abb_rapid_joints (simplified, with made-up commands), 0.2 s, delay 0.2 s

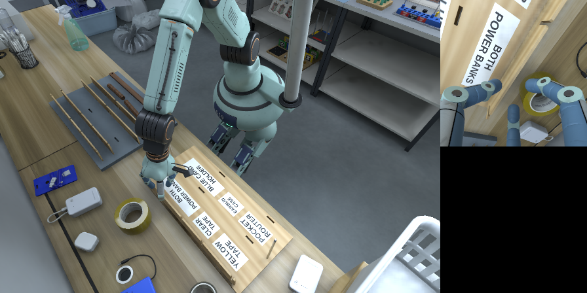R joints -23 25 101 -13 37 31, 473 193 108, 15 0 -99, 99 1 15, 38, tips 0 -27 147, 24 13 146, -23 14 146. Torso joints 199. Base. Camera 604 620 810, -41 -47 -78, -75 66 0
MoveAbsJ [-23.1,25.0,101.5,-12.6,36.5,31.4], v10, fine, tool0;
g_MoveTo 37.9;
Set_thumb [0.0,-26.7,146.8];
Set_index [23.5,13.3,146.2];
Set_middle [-23.5,13.5,146.5];
Set_torso [198.7];
Set_base [0.0,0.0,0.0];

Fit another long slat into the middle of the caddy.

MoveAbsJ [-11.7,20.8,108.3,-7.9,31.9,17.0], v300, fine, tool0;
g_MoveTo 38.3;
Set_index [23.8,13.5,146.1];
Set_middle [-23.8,13.8,146.4];
Set_base [-0.2,-0.2,0.0];
